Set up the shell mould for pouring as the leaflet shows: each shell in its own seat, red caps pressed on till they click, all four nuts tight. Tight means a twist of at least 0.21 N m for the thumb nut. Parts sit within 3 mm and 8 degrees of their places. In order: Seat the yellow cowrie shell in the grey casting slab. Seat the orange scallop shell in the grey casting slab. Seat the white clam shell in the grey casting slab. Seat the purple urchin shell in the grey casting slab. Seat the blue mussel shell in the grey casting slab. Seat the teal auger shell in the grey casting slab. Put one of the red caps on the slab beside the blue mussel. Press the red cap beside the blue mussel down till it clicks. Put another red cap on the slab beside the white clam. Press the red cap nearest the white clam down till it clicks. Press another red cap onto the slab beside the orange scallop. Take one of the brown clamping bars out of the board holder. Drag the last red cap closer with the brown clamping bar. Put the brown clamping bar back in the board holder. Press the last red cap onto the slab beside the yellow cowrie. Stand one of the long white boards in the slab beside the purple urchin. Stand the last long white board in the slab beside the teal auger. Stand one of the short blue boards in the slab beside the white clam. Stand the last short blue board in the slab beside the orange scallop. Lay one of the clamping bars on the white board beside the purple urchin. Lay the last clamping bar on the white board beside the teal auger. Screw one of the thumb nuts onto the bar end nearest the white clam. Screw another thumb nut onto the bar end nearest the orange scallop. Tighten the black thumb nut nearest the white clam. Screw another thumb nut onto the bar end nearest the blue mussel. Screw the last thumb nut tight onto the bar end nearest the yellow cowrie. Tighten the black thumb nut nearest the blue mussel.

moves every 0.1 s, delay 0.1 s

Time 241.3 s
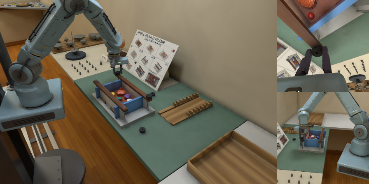C533 R464641509500600500403500476029e433531461

hold
hold
R500500503500524500500
R500500506500547500500
R502500507500556500500
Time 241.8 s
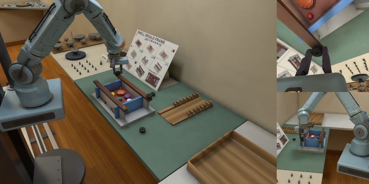C533 R464641510500600500401500490029e432531462

R503500507500557500500
R504500506500558500500
R506501505500558500500
R507501504500558500500
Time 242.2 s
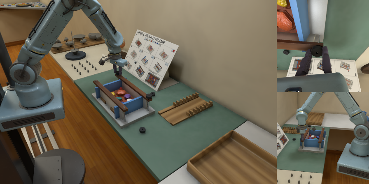C533 R465641513500600500427500568029e428529471

R507501502500557500500
R507501501500551500500
R506501500500544500500
R505501499500537500500e498501507
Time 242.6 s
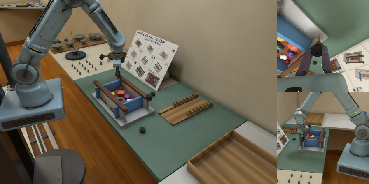C533 R468641514500600500502500600029e425528479

R504501499500531500500
R504501498500528500500
R503501498500527500500
R503501498500527500500
